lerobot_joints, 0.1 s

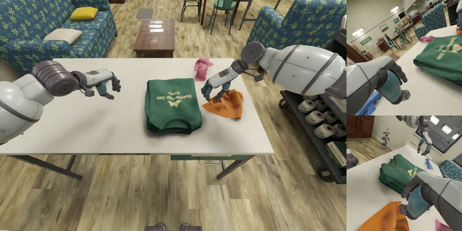R joints 93 54 -81 94 111 -63 -63, 681 -209 887, -1 1 -100, -5 100 1, 21, tips 22 39 152, 30 80 154, 6 81 154. L joints 51 66 -35 122 48 -54 30, 665 287 940, 16 -7 -98, -92 34 -18, 26, tips 21 -35 153, 30 -81 155, 6 -81 155. Torso joints 471. Base. Head 0 55. Camera 193 0 1421, 57 0 -82, 0 -100 0
{"right_j1.pos": 93.1, "right_j2.pos": 54.3, "right_j3.pos": -81.1, "right_j4.pos": 94.4, "right_j5.pos": 110.7, "right_j6.pos": -62.6, "right_j7.pos": -63.1, "right_grip.pos": 18, "right_thumb_x.pos": 22.0, "right_thumb_y.pos": 39.1, "right_thumb_z.pos": 151.8, "right_index_x.pos": 29.7, "right_index_y.pos": 80.2, "right_index_z.pos": 153.6, "right_middle_x.pos": 5.7, "right_middle_y.pos": 80.6, "right_middle_z.pos": 153.9, "left_j1.pos": 51.5, "left_j2.pos": 66.1, "left_j3.pos": -35.2, "left_j4.pos": 122.3, "left_j5.pos": 48.1, "left_j6.pos": -53.7, "left_j7.pos": 29.7, "left_grip.pos": 22, "left_thumb_x.pos": 20.9, "left_thumb_y.pos": -34.7, "left_thumb_z.pos": 153.3, "left_index_x.pos": 29.8, "left_index_y.pos": -80.9, "left_index_z.pos": 154.8, "left_middle_x.pos": 6.1, "left_middle_y.pos": -81.3, "left_middle_z.pos": 154.7, "t1.pos": 471.1, "forward.pos": 0.0, "left.pos": 0.0, "turn_left.pos": 0.0, "pan.pos": 0.0, "tilt.pos": 55.0}

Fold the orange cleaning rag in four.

{"right_j1.pos": 92.9, "right_j2.pos": 52.0, "right_j3.pos": -80.4, "right_j4.pos": 91.1, "right_j5.pos": 112.5, "right_j6.pos": -67.7, "right_j7.pos": -70.7, "right_grip.pos": 25, "right_thumb_x.pos": 21.3, "right_thumb_y.pos": 33.0, "right_thumb_z.pos": 152.8, "right_index_x.pos": 29.5, "right_index_y.pos": 83.6, "right_index_z.pos": 154.1, "right_middle_x.pos": 5.7, "right_middle_y.pos": 82.4, "right_middle_z.pos": 154.5, "left_j1.pos": 51.4, "left_j2.pos": 66.1, "left_j3.pos": -35.2, "left_j4.pos": 122.3, "left_j5.pos": 48.1, "left_j6.pos": -53.6, "left_j7.pos": 29.7, "left_grip.pos": 22, "left_thumb_x.pos": 21.1, "left_thumb_y.pos": -34.7, "left_thumb_z.pos": 153.3, "left_index_x.pos": 29.7, "left_index_y.pos": -80.9, "left_index_z.pos": 154.7, "left_middle_x.pos": 6.1, "left_middle_y.pos": -81.4, "left_middle_z.pos": 154.6, "t1.pos": 471.1, "forward.pos": 0.2, "left.pos": 0.0, "turn_left.pos": 0.0, "pan.pos": 0.0, "tilt.pos": 54.9}
